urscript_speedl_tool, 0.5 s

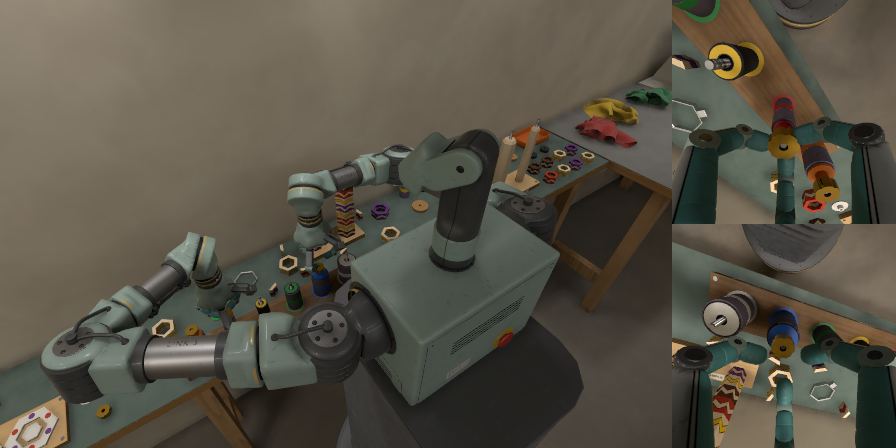R -104 771 663, 0 100 0, -95 0 -33, 38, tips 0 -27 132, 23 13 132, -23 14 133. L -331 813 529, 0 100 -1, 42 -1 -91, 22, tips 0 19 131, 11 -16 131, -17 -7 131. Base. Camera 924, -5 69 72, 100 7 0

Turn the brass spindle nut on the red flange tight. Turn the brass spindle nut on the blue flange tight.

speedl(in_tool([-0.047, -0.116, -0.021, 0.01, -0.02, -0.31]), a=5) # right
rq_move(171) # right
set_thumb([0.000, -0.008, 0.000]) # right
set_index([0.008, 0.004, 0.000]) # right
set_middle([-0.008, 0.004, 0.000]) # right
speedl(in_tool([-0.001, 0.001, -0.010, 0.00, 0.00, 0.00]), a=5) # left
rq_move(205) # left
set_thumb([0.000, 0.045, 0.026]) # left
set_index([0.038, -0.059, 0.046]) # left
set_middle([-0.060, -0.016, 0.044]) # left
set_base([0.000, 0.000, 0.000])
